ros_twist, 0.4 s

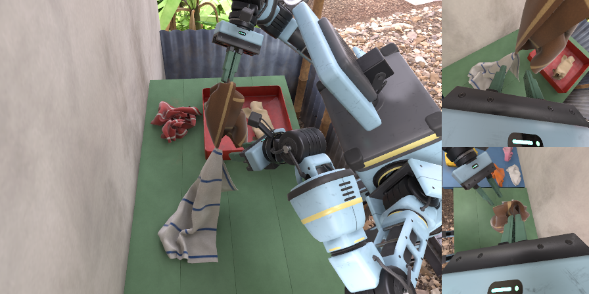R 524 14 441, 29 65 -70, 92 0 39, 3. L 498 139 309, 51 -55 -66, -75 -66 -2, 38. Base. Camera 583 736 974, -4 -68 -73, -100 6 0

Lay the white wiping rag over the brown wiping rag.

right_twist: {linear: {x: 0.000, y: 0.000, z: 0.000}, angular: {x: 0.00, y: 0.00, z: 0.00}}
right_gripper: {position: 0.000}
left_twist: {linear: {x: 0.011, y: -0.023, z: 0.019}, angular: {x: -0.07, y: 0.01, z: 0.12}}
left_gripper: {position: 0.035}
cmd_vel: {linear: {x: 0.000, y: 0.000}, angular: {z: 0.000}}
